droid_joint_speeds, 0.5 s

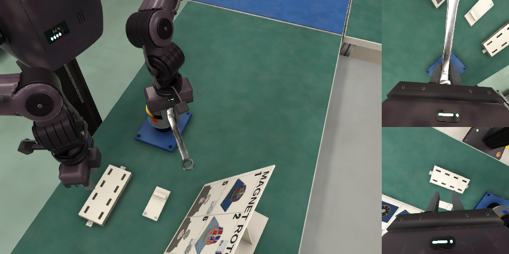R joints 131 50 -129 118 -73 19 111, 427 -239 151, 0 0 -100, -66 75 1, 29. L joints 117 12 -114 97 -69 24 140, 465 15 144, 0 0 -100, -56 -83 0, 21. Torso joints 732. Base. Camera 812 -339 812, -35 45 -82, 79 61 -1

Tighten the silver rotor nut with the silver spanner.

[0.00, 0.00, 0.00, 0.00, 0.00, 0.00, 0.00, 0.73, 0.00, 0.03, 0.01, 0.06, 0.00, -0.02, 0.03, 0.90, 0.000, 0.000, 0.000, 0.000]
